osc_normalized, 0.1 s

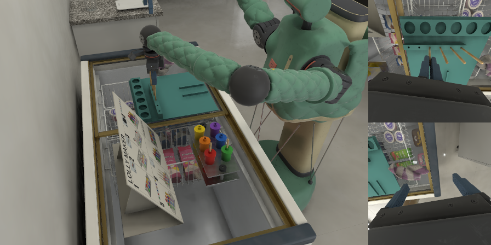R 632 -555 273, 0 0 -100, 0 -100 0, 110. L 732 -71 142, 0 0 -100, -29 -96 0, 5. Base. Camera 967 1026 906, -24 -70 -67, -95 32 0

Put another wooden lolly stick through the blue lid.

[0.000, 0.000, 0.000, 0.000, 0.000, 0.000, -1.00, -0.011, 0.028, 0.091, 0.000, 0.000, 0.000, 1.00, 0.000, 0.000, 0.000]
